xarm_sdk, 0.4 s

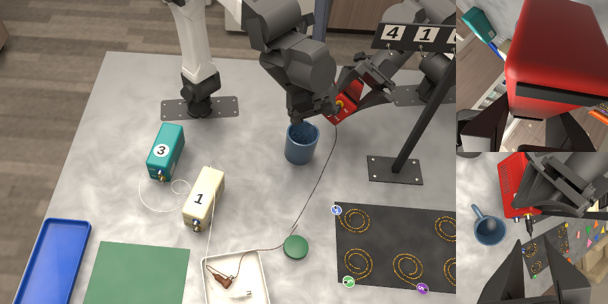R 228 -45 221, 0 59 -81, 18 80 58, 34. L 192 9 140, 48 -69 -54, 51 72 -47, 50. Camera 785 -269 850, -57 3 -82, 7 100 -1
right.set_servo_cartesian([228.0, -44.8, 221.1, 144.5, -6.2, 171.7])
right.set_gripper_position(386)
left.set_servo_cartesian([192.4, 8.8, 140.0, -139.2, 44.4, 175.7])
left.set_gripper_position(564)

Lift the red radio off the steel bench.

right.set_servo_cartesian([228.0, -44.7, 221.1, 144.5, -6.3, 171.6])
left.set_servo_cartesian([181.6, 16.0, 136.7, -143.7, 45.2, 171.3])
left.set_gripper_position(449)
